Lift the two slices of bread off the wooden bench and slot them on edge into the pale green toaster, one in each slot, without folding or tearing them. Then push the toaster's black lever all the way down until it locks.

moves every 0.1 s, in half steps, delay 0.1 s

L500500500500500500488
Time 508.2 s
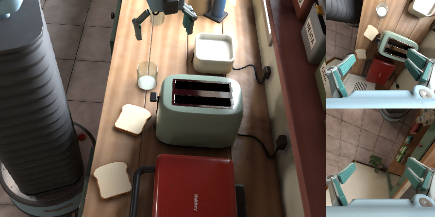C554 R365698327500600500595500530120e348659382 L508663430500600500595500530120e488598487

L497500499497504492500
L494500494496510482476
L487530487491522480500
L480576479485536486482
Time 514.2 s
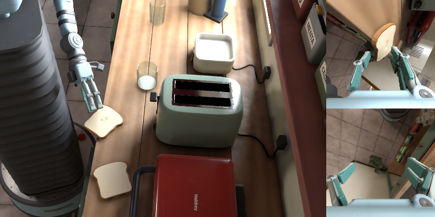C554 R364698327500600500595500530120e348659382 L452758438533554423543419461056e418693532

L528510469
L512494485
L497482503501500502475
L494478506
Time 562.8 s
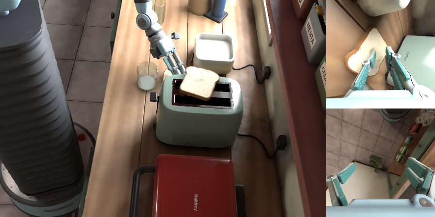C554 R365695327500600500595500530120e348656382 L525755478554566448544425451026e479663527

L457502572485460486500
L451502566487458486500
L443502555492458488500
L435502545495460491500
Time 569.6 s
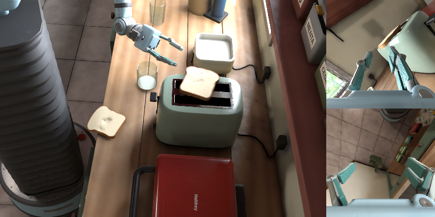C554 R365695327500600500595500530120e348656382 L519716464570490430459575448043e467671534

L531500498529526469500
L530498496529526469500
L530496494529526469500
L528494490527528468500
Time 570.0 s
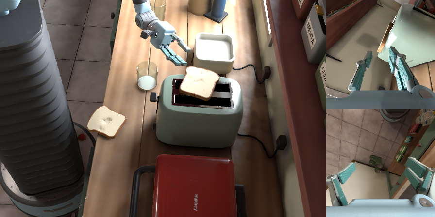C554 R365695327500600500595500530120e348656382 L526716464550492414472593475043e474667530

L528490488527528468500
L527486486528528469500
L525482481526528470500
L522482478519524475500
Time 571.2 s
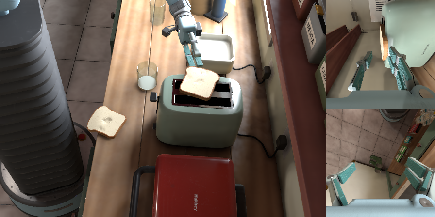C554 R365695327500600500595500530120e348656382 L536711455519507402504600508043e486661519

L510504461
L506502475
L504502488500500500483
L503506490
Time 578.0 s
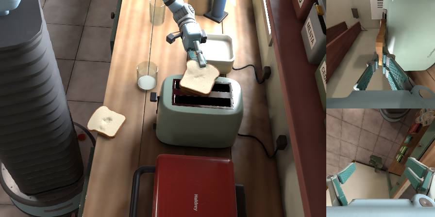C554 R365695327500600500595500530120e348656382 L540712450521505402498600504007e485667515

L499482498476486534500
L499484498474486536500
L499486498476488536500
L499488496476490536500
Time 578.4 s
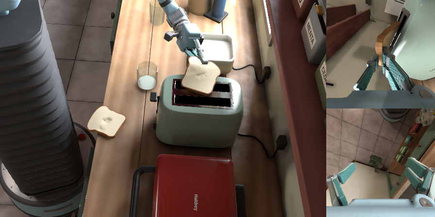C554 R365695327500600500595500530120e348656382 L540708449532494406473595485007e484666518

L497492497474490536500
L497494499474490534500
L497492497474490534500
L497492497474490534500
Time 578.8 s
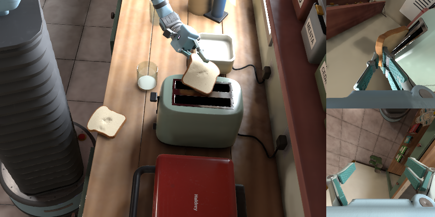C554 R365695327500600500595500530120e348656382 L540706449543487410450579465007e483667519

L497494497474490534500
L497494497471492533500
L496494495471492533500
L496494495469492534500
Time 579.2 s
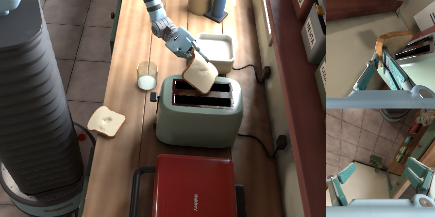C554 R365695327500600500595500530120e348656382 L540705448553482417436555447007e482668520

L496494495469492534500
L496494495469494532500
L496494495468494530500
L496494495468492530500
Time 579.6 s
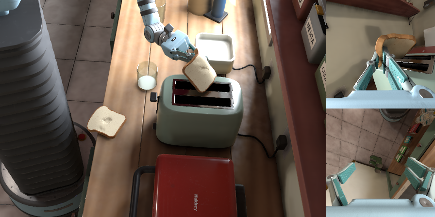C554 R365695327500600500595500530120e348656382 L539704446563478425429523433007e480670521

L498492494468494530500
L497492492467494528500
L497492492465494529500
L497492492465494527500
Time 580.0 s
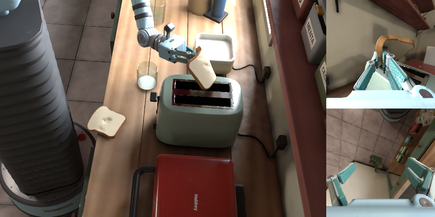C554 R365695327500600500595500530120e348656382 L539702445572476435432489428007e478673521

L497490492465494527500
L497490492465492527500
L497490492462492526500
L497490491462494524500
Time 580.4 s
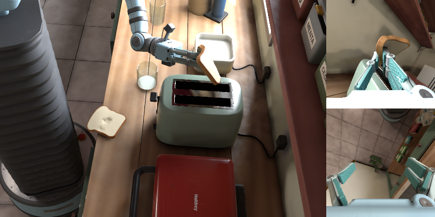C554 R365695327500600500595500530120e348656382 L538701443581476446441457432007e477677519

L499488490464494523500
L499490490464492523500
L499490492462492524500
L499488490462492524500
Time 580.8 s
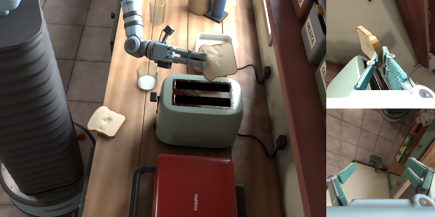C554 R365695327500600500595500530120e348656382 L538698441588478457456429445007e475681516

L499488490463492521500
L501490489463492521500
L500490487463490521500
L498490488461490522500
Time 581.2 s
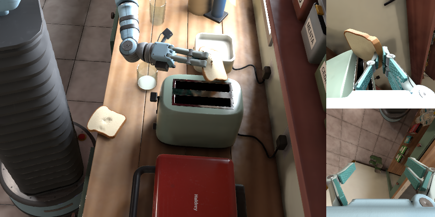C554 R365695327500600500595500530120e348656382 L538696439594483469473410467007e474685512

L498490488461490522500
L500490487464490523500
L499490485464490523500
L499490485463490521500
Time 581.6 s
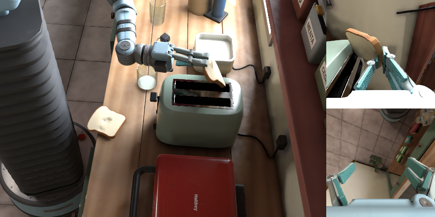C554 R365695327500600500595500530120e348656382 L538694436598492481491401493007e473689506

L499492485463490521500
L497492484464488523500
L496490482464488525500
L496490482464488525500
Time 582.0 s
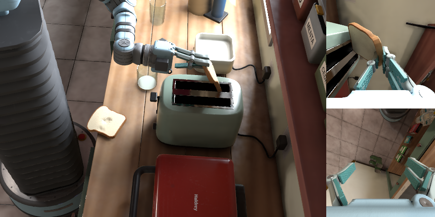C554 R365695327500600500595500530120e348656382 L538692433599505490508403522007e474692499

L496490482464488525500
L496490482466488524500
L496488482466486524500
L497488484468488524500
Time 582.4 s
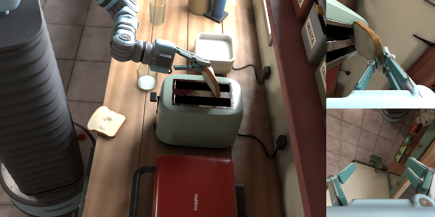C554 R365695327500600500595500530120e348656382 L537690429597523495522415549007e477691490

L499492490480492515500
hold
hold
hold
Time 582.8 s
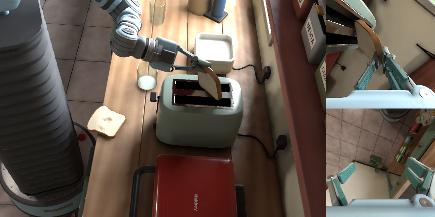C554 R365695327500600500595500530120e348656382 L537689427594533497528427562007e479690485

hold
hold
L498494494485494512500
L498490488469488521500
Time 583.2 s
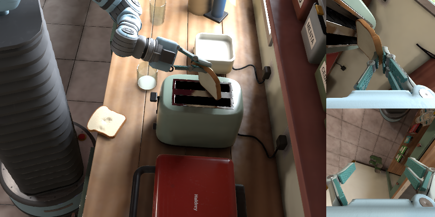C554 R365695327500600500595500530120e348656382 L537689427594533497527426562007e479690485

L499488485466484524500
L500488487467484526500
L501488489467484526500
L503488490467482526500
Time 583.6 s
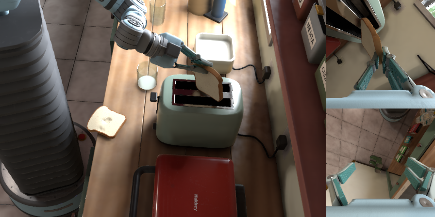C554 R365695327500600500595500530120e348656382 L536687424588548497531449580007e484685480

L504488492467482526500
L502490493467484526500
L501492491467482528500
L499494492469482527500
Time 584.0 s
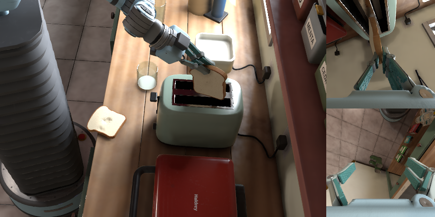C554 R365695327500600500595500530120e348656382 L537685422577564494526477594007e490676478

L497494492470482529500
L497494492472484529500
L497494492478488522500
L496496495484490516500
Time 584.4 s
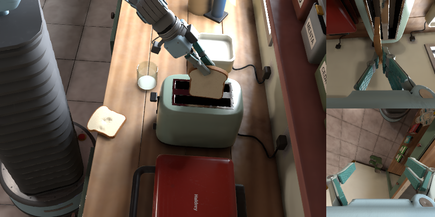C554 R365695327500600500595500530120e348656382 L537684420563577488514504599007e494668479

L497496497491494510500
hold
hold
hold
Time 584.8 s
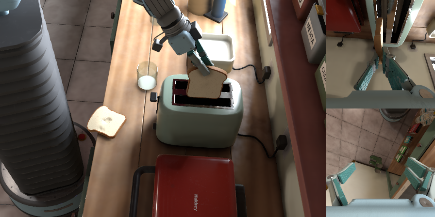C554 R365695327500600500595500530120e348656382 L536683419557581485509512599007e495666480

hold
L499512503500504500500
L499526503
L501536502500502500500
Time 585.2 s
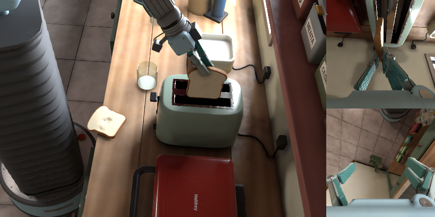C554 R365695327500600500595500530120e348656382 L536684419557581484510512599007e496666481

L500542500500502500500
L499546498
L499548498
L499550496
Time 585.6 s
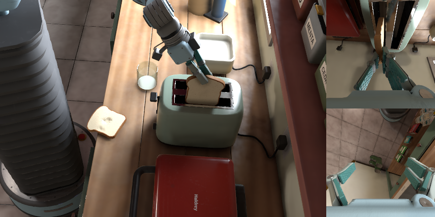C554 R365695327500600500595500530120e348656382 L537694419557581484511512599007e494668484

L499550496
L497542497
L497532499
L497516499
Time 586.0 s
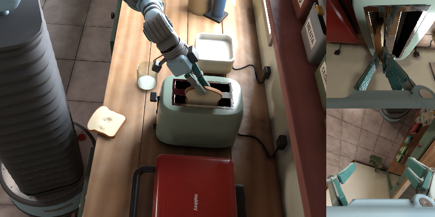C554 R365695327500600500595500530120e348656382 L537704419557581484511512599007e491674484

L500504500
L500498500
hold
hold
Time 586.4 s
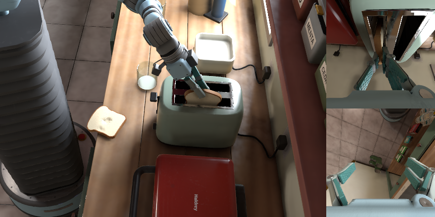C554 R365695327500600500595500530120e348656382 L537707418557581484511512599007e490675485

hold
L499500503500500500527
L499498504
L498488507
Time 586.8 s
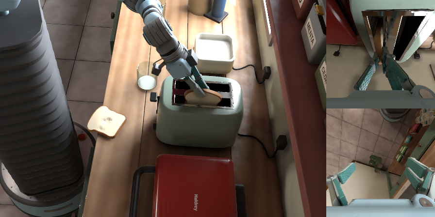C554 R365695327500600500595500530120e348656382 L536707419557581484511512599007e491675485

L494472508
L491454510
L488444508
L491462505
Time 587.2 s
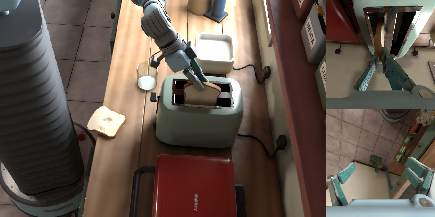C554 R365695327500600500595500530120e348656382 L535699420557581483512512599011e493671487

L496486501
hold
hold
hold
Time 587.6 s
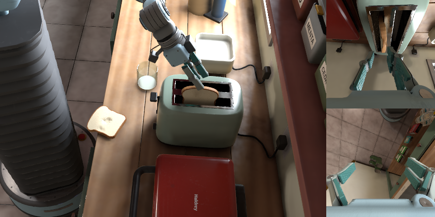C554 R365695327500600500595500530120e348656382 L534696421557581483512512599034e494668487

hold
hold
L488482496500504500503
L471468491503510501507
L447468480508524504500
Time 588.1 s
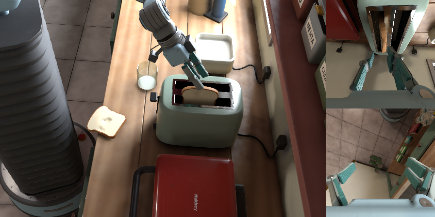C554 R365695327500600500595500530120e348656382 L533695420556581483513512598037e495667487

L429476471514538504503
L422490470515546501500
L427506472514548497503
L435518476515550495500
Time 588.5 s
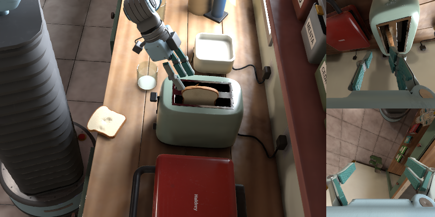C554 R365695327500600500595500530120e348656382 L520690415550583476537504593044e493671481

L438526481515550495503
L440534485513550494500
L439542487510550492500
L438548492508552493500
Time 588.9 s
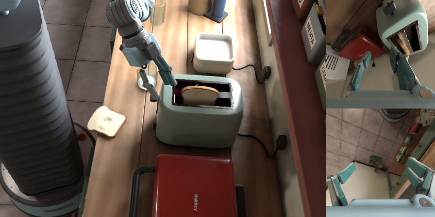C554 R365695327500600500595500530120e348656382 L506695411545584468567492573051e489679480

L439550495506550494505
L434556499506550492500
L432560504503550490500
L430562511499552492503
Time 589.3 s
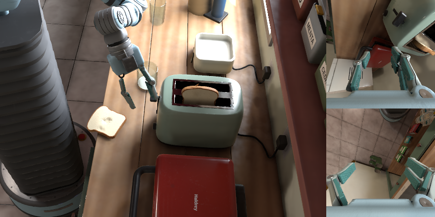C554 R365695327500600500595500530120e348656382 L492706410536583457589483542056e482686487

L426564517497552492506
L424562524496548493500
L422558531492546490504
L421556540489546487500
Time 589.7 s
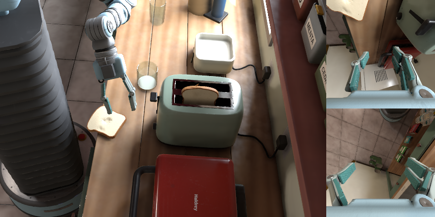C554 R365695327500600500595500530120e348656382 L477720413524580444597476507062e473691502

L425550547486542484500
L436542554484536478500
L445536557482530472500
L455536560485524463500
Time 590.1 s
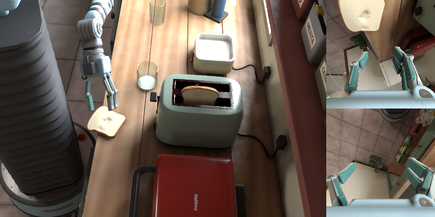C554 R365695327500600500595500530120e348656382 L461731423515571431590462481066e457691522

L466538560490518457500
L469550553495512455500
L469562538500506458500
L475558519501502472500
